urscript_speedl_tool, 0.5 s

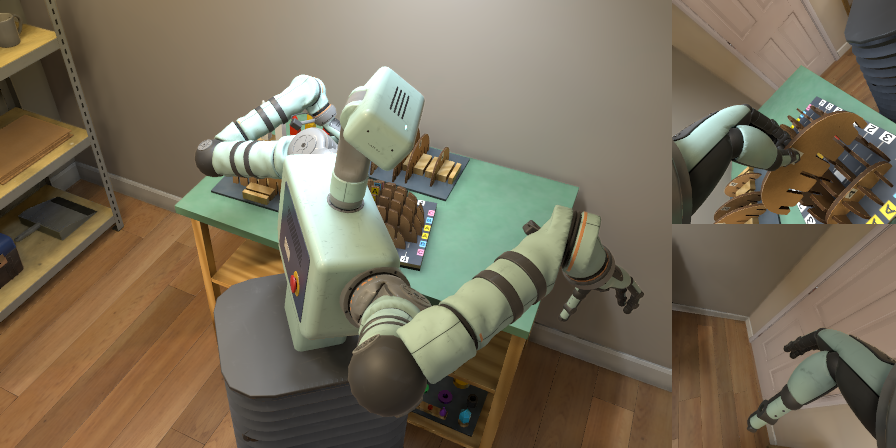R 382 717 609, 0 100 0, 97 0 24, 81, tips 13 -10 103, 18 89 104, 3 90 105. L 16 972 1335, 4 100 -4, -91 5 40, 1, tips 14 -34 105, 17 -48 105, 4 -46 105. Base. Camera 1190, 0 67 74, 100 0 0

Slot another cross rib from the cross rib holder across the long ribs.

speedl(in_tool([0.000, 0.000, 0.000, 0.00, 0.00, 0.00]), a=5) # right
rq_move(0) # right
set_thumb([0.000, 0.000, 0.000]) # right
set_index([0.000, 0.000, 0.000]) # right
set_middle([0.000, 0.000, 0.000]) # right
speedl(in_tool([-0.003, 0.003, 0.084, 0.01, 0.00, 0.01]), a=5) # left
rq_move(255) # left
set_thumb([0.000, 0.000, 0.000]) # left
set_index([0.000, 0.000, 0.000]) # left
set_middle([0.000, 0.000, 0.000]) # left
set_base([0.000, 0.000, 0.000])
